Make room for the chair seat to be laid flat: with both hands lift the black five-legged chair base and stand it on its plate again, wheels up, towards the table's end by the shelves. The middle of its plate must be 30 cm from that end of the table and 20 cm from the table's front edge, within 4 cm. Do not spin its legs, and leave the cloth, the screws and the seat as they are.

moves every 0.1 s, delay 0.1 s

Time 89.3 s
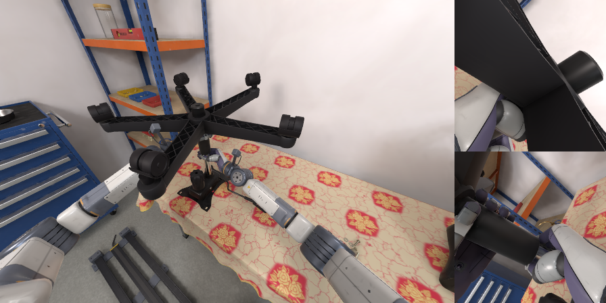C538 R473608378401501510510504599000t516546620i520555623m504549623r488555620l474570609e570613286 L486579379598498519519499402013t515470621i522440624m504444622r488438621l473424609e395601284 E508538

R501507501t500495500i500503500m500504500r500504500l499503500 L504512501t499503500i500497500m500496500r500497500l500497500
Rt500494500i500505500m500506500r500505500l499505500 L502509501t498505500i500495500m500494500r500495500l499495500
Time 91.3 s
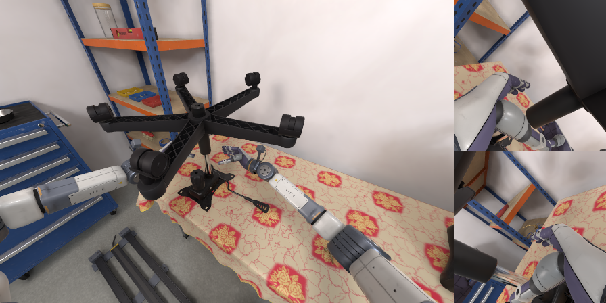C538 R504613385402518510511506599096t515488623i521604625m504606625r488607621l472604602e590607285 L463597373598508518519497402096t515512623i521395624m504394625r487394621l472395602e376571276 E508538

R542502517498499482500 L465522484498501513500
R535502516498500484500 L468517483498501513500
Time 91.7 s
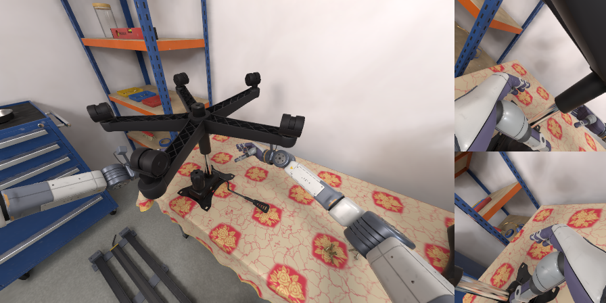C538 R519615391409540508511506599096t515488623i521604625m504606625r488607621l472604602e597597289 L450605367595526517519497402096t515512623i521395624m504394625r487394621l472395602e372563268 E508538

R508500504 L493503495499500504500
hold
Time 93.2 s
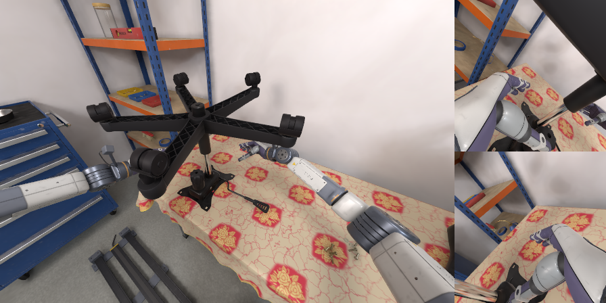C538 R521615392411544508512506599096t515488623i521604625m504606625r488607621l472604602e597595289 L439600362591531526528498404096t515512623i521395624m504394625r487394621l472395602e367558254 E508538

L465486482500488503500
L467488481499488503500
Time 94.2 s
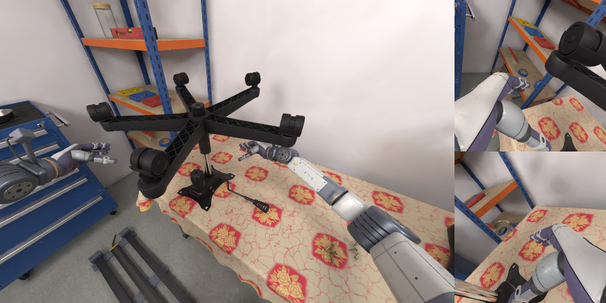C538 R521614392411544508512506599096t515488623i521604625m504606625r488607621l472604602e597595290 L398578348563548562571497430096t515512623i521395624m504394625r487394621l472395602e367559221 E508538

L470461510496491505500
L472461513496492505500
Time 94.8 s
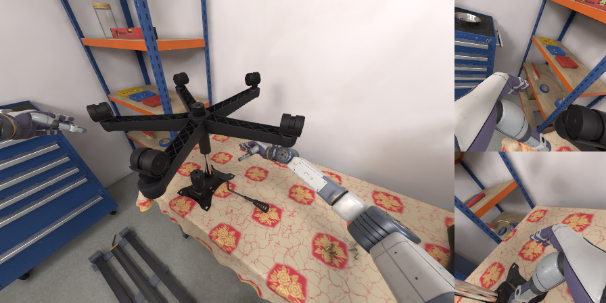C538 R521615392411544508512506599096t515488623i521604625m504606625r488607621l472604602e597595289 L380554356545559567583499444096t515512623i521395624m504394625r487394621l472395602e366557234 E508538

L493488506
hold
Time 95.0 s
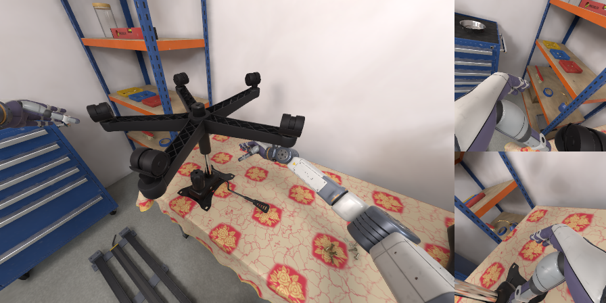C538 R521615392411544508512506599096t515488623i521604625m504606625r488607621l472604602e597595289 L377550358543560567584500446096t515512623i521395624m504394625r487394621l472395602e366556237 E508538

L500500500
hold
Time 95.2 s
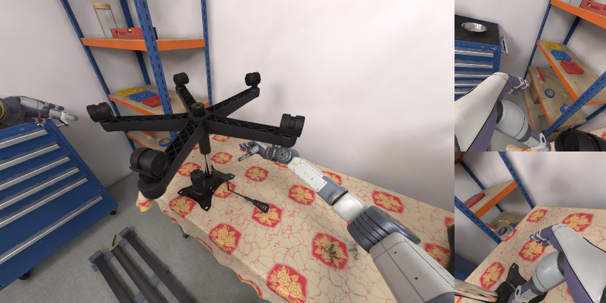C538 R521615392411544508512506599096t515488623i521604625m504606625r488607621l472604602e597595290 L377550358543560567584500446096t515512623i521395624m504394625r487394621l472395602e366556237 E508538

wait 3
L499501500
hold
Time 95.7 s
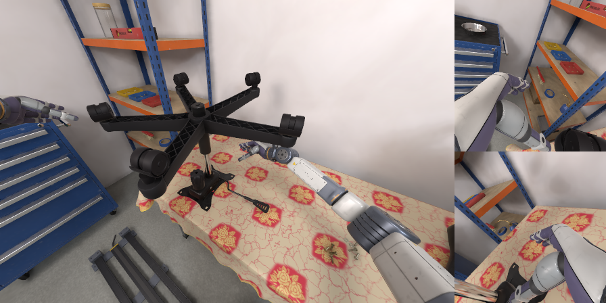C538 R521615392411544508512506599096t515488623i521604625m504606625r488607621l472604602e597595289 L377550358543560567584500446096t515512623i521395624m504394625r487394621l472395602e366557237 E508538

hold
hold
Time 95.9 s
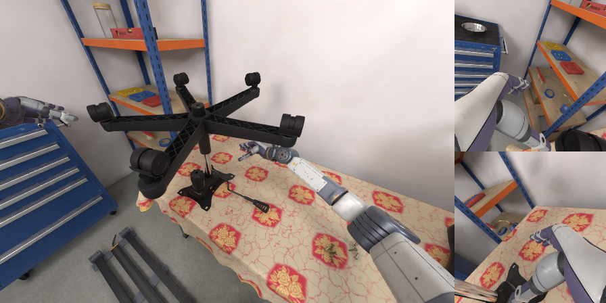C538 R521615392411544508512506599096t515488623i521604625m504606625r488607621l472604602e597595289 L377550358543560567584500446096t515512623i521395624m504394625r487394621l472395602e366557237 E508538

L508499504
L515498507
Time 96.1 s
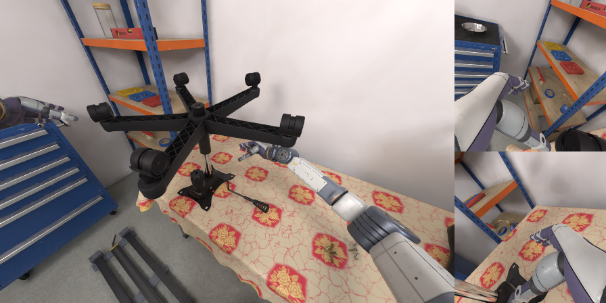C538 R521615392411544508512506599096t515488623i521604625m504606625r488607621l472604602e598595290 L378550358543560567585500447096t515512623i521395624m504394625r487394621l472395602e366556238 E508538

L517498509
L515499508
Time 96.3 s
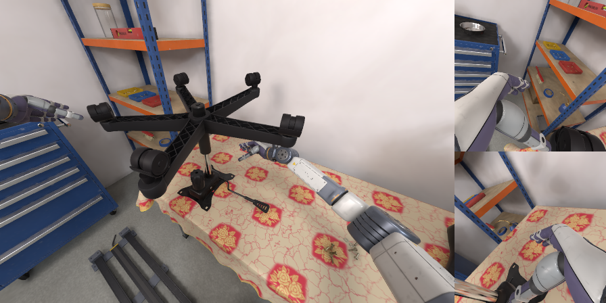C538 R521615392411544508512506599096t515488623i521604625m504606625r488607621l472604602e597595289 L381550360543560567584500447096t515512623i521395624m504394625r487394621l472395602e366556240 E508538

L513499505
L511499502
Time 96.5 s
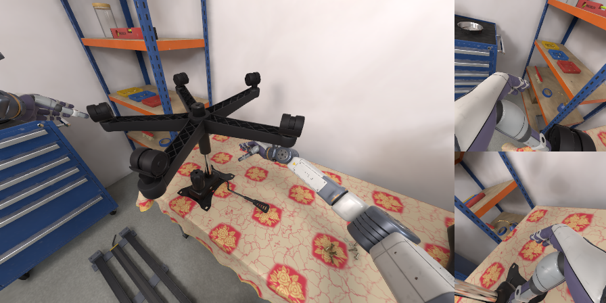C538 R521615392411544508512506599096t515488623i521604625m504606625r488607621l472604602e597595289 L384549361542560567584500447096t515512623i521395624m504394625r487394621l472395602e366556242 E508538

L510499500
L509500500
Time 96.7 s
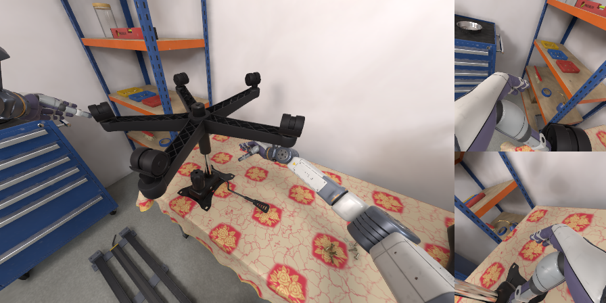C538 R521615392411544508512506599096t515488623i521604625m504606625r488607621l472604602e598595290 L386549362542560567584500447096t515512623i521395624m504394625r487394621l472395602e366555243 E508538

L508500500
L507500500
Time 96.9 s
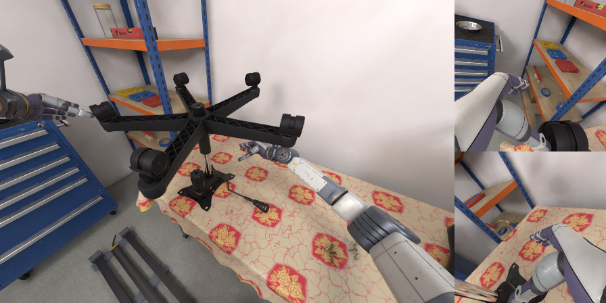C538 R521615392411544508512506599096t515488623i521604625m504606625r488607621l472604602e597595289 L388549362542560567584500446096t515512623i521395624m504394625r487394621l472395602e366555243 E508538

L504500500
L501500499
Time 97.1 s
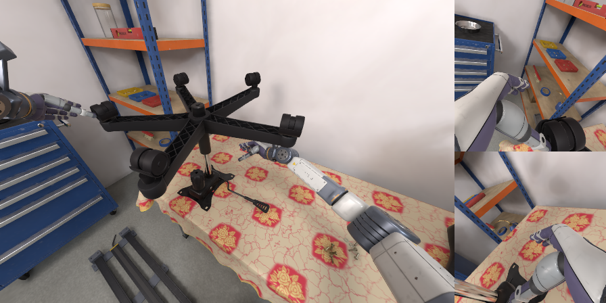C538 R521615392411544508512506599096t515488623i521604625m504606625r488607621l472604602e597595289 L389549362543560567584500446096t515512623i521395624m504394625r487394621l472395602e366555243 E508538

L496500492
L490500482
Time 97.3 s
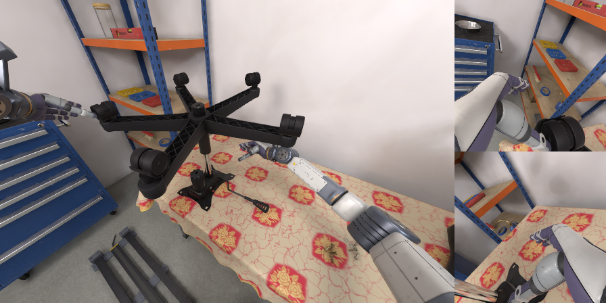C538 R521615392411544508512506599096t515488623i521604625m504606625r488607621l472604602e597595289 L388549360542560567584500447096t515512623i521395624m504394625r487394621l472395602e366555242 E508538

L481500469
L475500460
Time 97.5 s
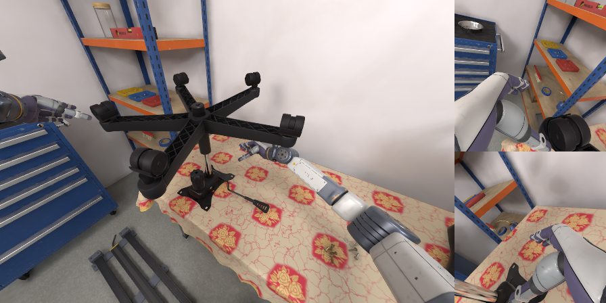C538 R521615392411544508512506599096t515488623i521604625m504606625r488607621l472604602e597595289 L385549354542560567585500447096t515512623i521395624m504394625r487394621l472395602e366556235 E508538

L474500459e503512456
L478500465
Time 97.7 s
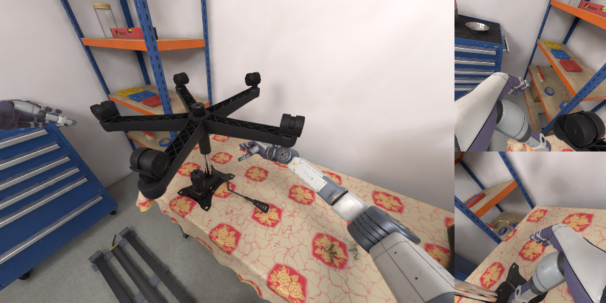C538 R521614392411544508512506599096t515488623i521604625m504606625r488607621l472604602e598595290 L379549346542560568585500447096t515512623i521395624m504394625r487394621l472395602e366558226 E508538

L487500480500500500500
hold
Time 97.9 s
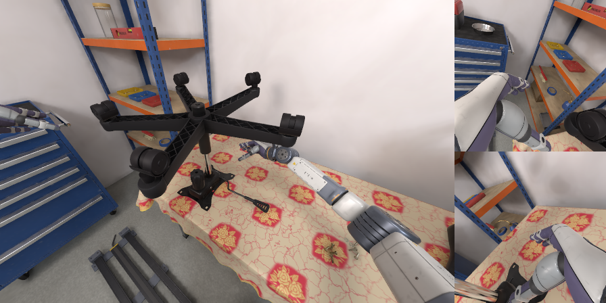C538 R521614392411544508512506599096t515488623i521604625m504606625r488607621l472604602e598595290 L376549340542560568585500447096t515512623i521395624m504394625r487394621l472395602e367559221 E508538

L500500500
hold
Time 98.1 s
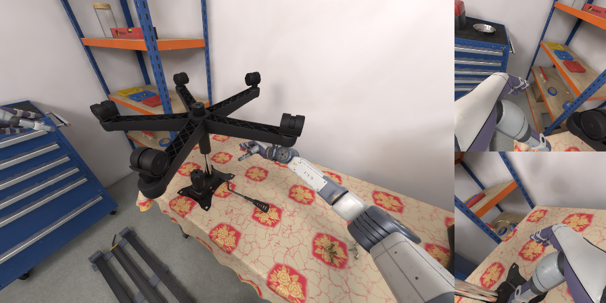C538 R521614392411544508512506599096t515488623i521604625m504606625r488607621l472604602e598595289 L376549340542560568585501447096t515512623i521395624m504394625r487394621l472395602e367559221 E508538

hold
hold
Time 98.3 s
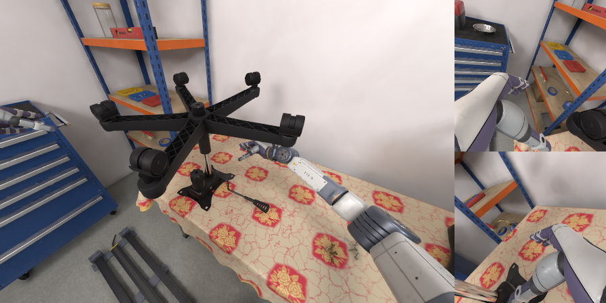C538 R521614392411544508512506599096t515488623i521604625m504606625r488607621l472604602e598595290 L376549340542560568585501447096t515512623i521395624m504394625r487394621l472395602e367559221 E508538

hold
hold
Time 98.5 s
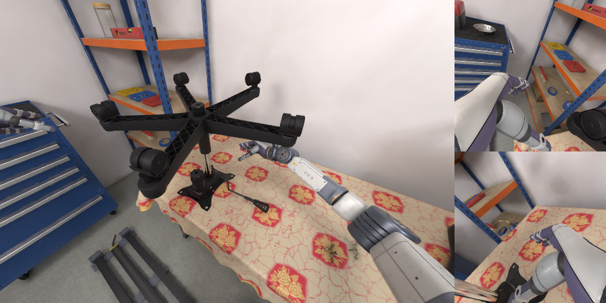C538 R521614392411544508512506599096t515488623i521604625m504606625r488607621l472604602e598595290 L376549340542560568585501447096t515512623i521395624m504394625r487394621l472395602e367559221 E508538

hold
hold
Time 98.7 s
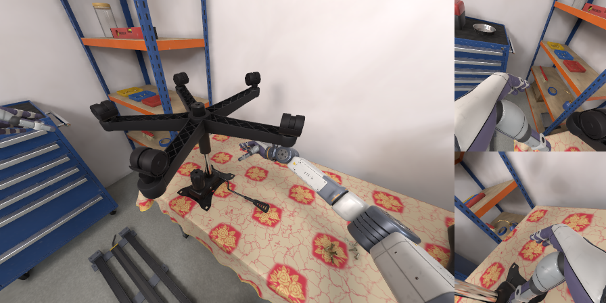C538 R521614392411544508512506599096t515488623i521604625m504606625r488607621l472604602e598595290 L376549340542560568585500447096t515512623i521395624m504394625r487394621l472395602e367559221 E508538

hold
hold
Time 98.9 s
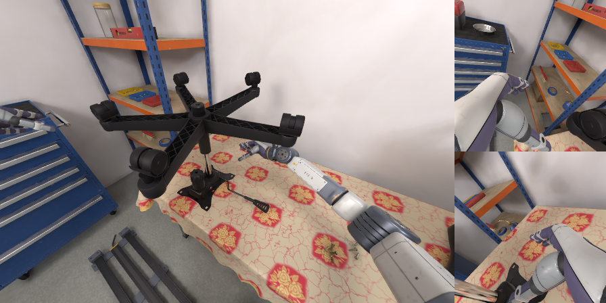C538 R521614392411544508512506599096t515488623i521604625m504606625r488607621l472604602e598595290 L376549340542560568585500447096t515512623i521395624m504394625r487394621l472395602e367559221 E508538

done
